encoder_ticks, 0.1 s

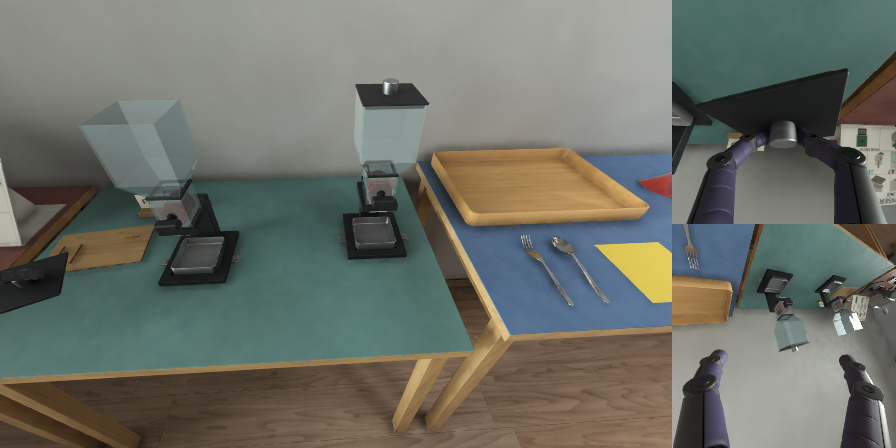R joints 67 120 -42 114 -36 47 24, 338 -438 441, 69 56 -46, -47 83 31, 126, tips 0 -74 146, 0 74 147. L joints 99 78 -118 83 -28 -6 13, 503 604 124, 66 11 -74, -16 99 0, 23, tips 0 19 145, 0 -20 146. Torso joints 451. Base. Camera 107 -4 588, 75 -4 -66, -6 -100 0
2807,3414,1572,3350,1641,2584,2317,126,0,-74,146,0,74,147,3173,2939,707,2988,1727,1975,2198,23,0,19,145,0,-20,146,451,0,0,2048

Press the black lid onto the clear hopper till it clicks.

2806,3413,1573,3349,1641,2584,2317,126,0,-74,146,0,74,147,3262,2952,766,3017,1583,1976,2186,8,0,-4,135,0,13,130,451,0,0,2048
